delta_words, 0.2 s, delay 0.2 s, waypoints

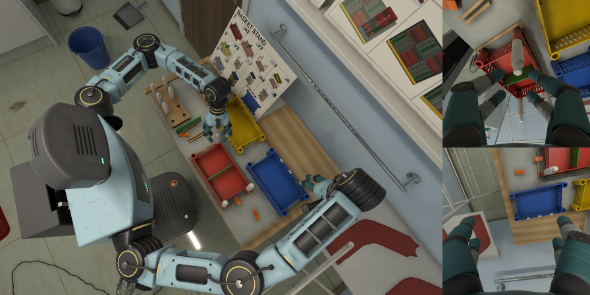R 301 697 67, 0 100 0, -39 0 92, 112, tips 19 -66 131, 19 66 131, -19 66 131, -19 -66 131. L 21 884 331, 2 93 -37, 100 -1 5, 32, tips 18 24 131, 19 -24 131, -19 -24 131, -19 24 131. Base. Camera 1066, 4 95 31, 100 -4 0

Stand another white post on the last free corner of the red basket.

R right 0 tipaway 0i500500500m500500500 L left 80 up 40 away 50 tipaway 0 open 1t500500500m500499500r500500500 B500500500
